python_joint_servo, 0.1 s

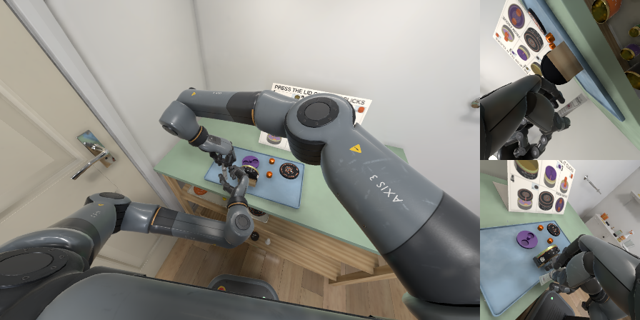R joints 103 -1 -94 47 -89 108 -40, 493 125 955, -4 -2 -100, 22 -97 1, 4, tips 17 36 123, 24 55 124, 6 58 124, -14 43 57. L joints 36 40 -89 112 -45 -99 18, 481 112 902, 66 75 -6, -75 66 7, 30, tips 17 -23 124, 26 -70 125, 6 -69 124, -13 -41 65. Torso joints 649. Base. Camera 128 11 1401, 65 9 -75, 14 -99 0
right.servo_j([1.803, -0.022, -1.643, 0.824, -1.559, 1.887, -0.697])
right.gripper.move(0.004)
right.move_thumb(0.017, 0.036, 0.123)
right.move_index(0.024, 0.055, 0.124)
right.move_middle(0.006, 0.058, 0.124)
right.move_ring(-0.014, 0.043, 0.057)
left.servo_j([0.623, 0.703, -1.558, 1.957, -0.793, -1.719, 0.309])
left.gripper.move(0.030)
left.move_thumb(0.017, -0.023, 0.124)
left.move_index(0.026, -0.070, 0.125)
left.move_middle(0.006, -0.069, 0.124)
left.move_ring(-0.013, -0.041, 0.065)
torso.move(0.649)
base.move(0.000, 0.000, 0.000)

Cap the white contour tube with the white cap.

right.servo_j([1.817, 0.016, -1.648, 0.910, -1.586, 1.842, -0.753])
right.gripper.move(0.000)
right.move_thumb(0.017, 0.043, 0.121)
right.move_index(0.024, 0.053, 0.123)
right.move_middle(0.006, 0.052, 0.121)
right.move_ring(-0.013, 0.043, 0.056)
left.servo_j([0.623, 0.705, -1.556, 1.957, -0.793, -1.716, 0.313])
left.move_ring(-0.013, -0.041, 0.066)
